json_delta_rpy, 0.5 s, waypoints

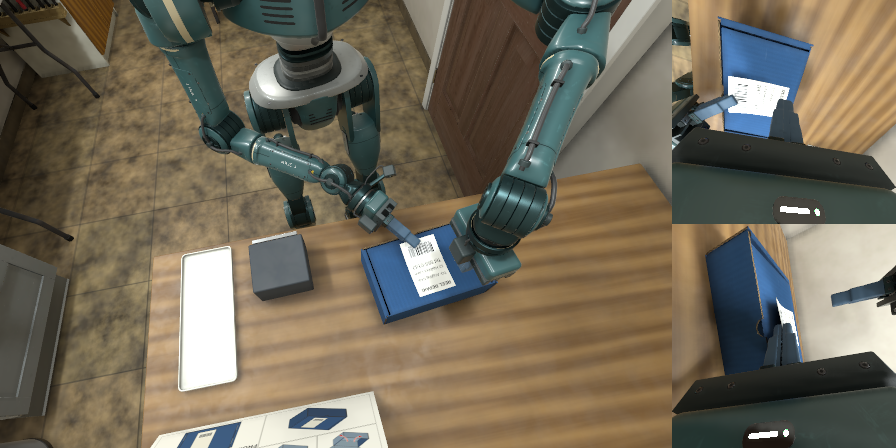R 466 71 888, 84 50 -22, 24 1 97, 0. L 565 115 968, 1 1 -100, 100 -3 1, 0. Base. Camera 691 -132 1544, -44 9 -90, 32 94 -6

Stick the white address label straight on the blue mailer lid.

{"right": {"position": {"x": 0.2, "y": -0.1, "z": -0.1}, "rotation": {"roll": 0.0, "pitch": 0.2, "yaw": 0.0}}, "left": {"position": {"x": 0.9, "y": -34.0, "z": -71.1}, "rotation": {"roll": 0.1, "pitch": 0.0, "yaw": 0.0}}}
